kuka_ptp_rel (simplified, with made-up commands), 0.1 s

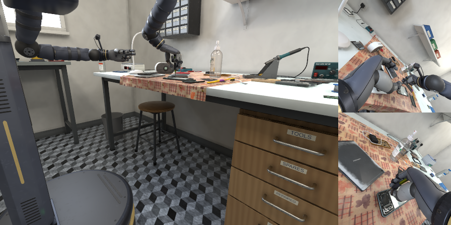R joints 75 3 -109 74 37 -87 122, 600 -14 816, 15 -7 -99, 80 -58 16, 2, tips 15 38 124, 24 55 125, 5 56 124, -10 40 59, -21 40 54. L joints -17 27 6 103 121 -36 -4, 470 230 905, 29 -96 0, -96 -29 0, 35, tips 15 -22 124, 24 -72 125, 6 -72 125, -10 -40 66, -22 -39 59. Torso joints 703. Base. Camera -69 -724 856, 63 72 -29, 75 -66 0

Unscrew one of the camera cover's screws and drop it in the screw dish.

R: PTP_REL {A1 1.19, A2 1.47, A3 -1.71, A4 2.44, A5 -0.38, A6 3.01, A7 -1.27}
R: GRIP(0.0)
R: SET_middle({middle_x 1.0, middle_y -1.1, middle_z -0.3})
R: SET_ring({ring_x 0.1, ring_y 0.9, ring_z -1.6})
R: SET_little({little_x -0.4, little_y 0.8, little_z -1.3})
L: PTP_REL {A1 0.04, A2 -0.07, A3 -0.01, A4 -0.12, A5 0.02, A6 -0.07, A7 -0.11}
L: GRIP(34.6)
